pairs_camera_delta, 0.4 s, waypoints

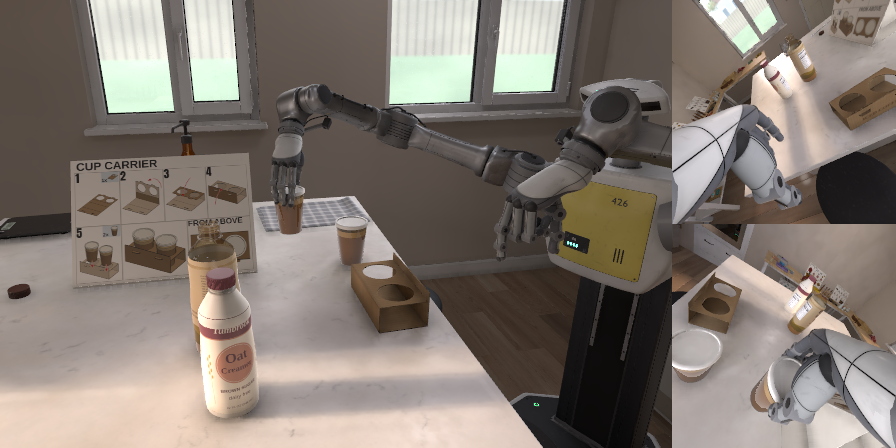R -107 -74 1246, 1 94 35, -18 35 -92, 73, tips 13 14 134, 25 106 137, 6 100 135, -11 100 131. L 308 39 807, 1 94 35, 95 -12 29, 53, tips 11 -3 134, 16 -98 136, 7 -47 80, -11 -44 71. Base. Camera 540, -1 -94 -35

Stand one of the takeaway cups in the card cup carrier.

R: position x=+39 y=-17 z=-62 rotation rx=+0.4 ry=+10.4 rz=+4.1 grip=-15 thumb thumb_x=+0 thumb_y=+16 thumb_z=-2 index index_x=+0 index_y=-4 index_z=+1 middle middle_x=+0 middle_y=-8 middle_z=+0 ring ring_x=+0 ring_y=+0 ring_z=+0 | L: position x=+0 y=+0 z=+0 grip=-1 thumb thumb_x=+0 thumb_y=+0 thumb_z=+0 index index_x=-1 index_y=+0 index_z=-1 middle middle_x=+0 middle_y=+0 middle_z=+0 ring ring_x=+0 ring_y=+0 ring_z=+0 | base forward=+0 left=+0 turn_left=+0.0
